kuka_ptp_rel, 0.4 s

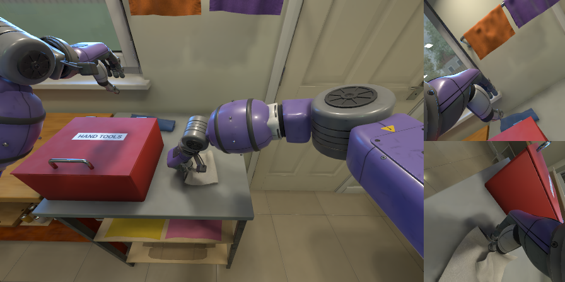R joints 112 9 -112 82 -104 41 166, 529 89 879, 33 -24 -91, 4 97 -24, 0, tips 16 40 125, 23 52 126, 4 50 126, -13 47 121. L joints 72 45 -17 118 33 -82 31, 589 255 1174, 50 0 -86, -86 1 -50, 35, tips 15 -22 125, 21 -71 126, 4 -72 125, -13 -72 122. Torso joints 451. Base. Head 0 42. Camera 161 0 1343, 74 0 -67, 0 -100 0

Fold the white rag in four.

R: PTP_REL {A1 -2.66, A2 1.74, A3 2.68, A4 0.54, A5 -2.34, A6 -0.87, A7 -0.08}
R: SET_thumb({thumb_x -1.2, thumb_y -16.1, thumb_z 6.2})
R: SET_index({index_x 1.2, index_y 12.5, index_z 3.3})
R: SET_middle({middle_x -0.7, middle_y 9.3, middle_z 2.4})
R: SET_ring({ring_x 0.0, ring_y 4.7, ring_z 0.6})
L: PTP_REL {A1 -0.32, A2 0.02, A3 -0.01, A4 -0.01, A5 -0.10, A6 0.19, A7 0.02}
SET_torso({t1 1.1})
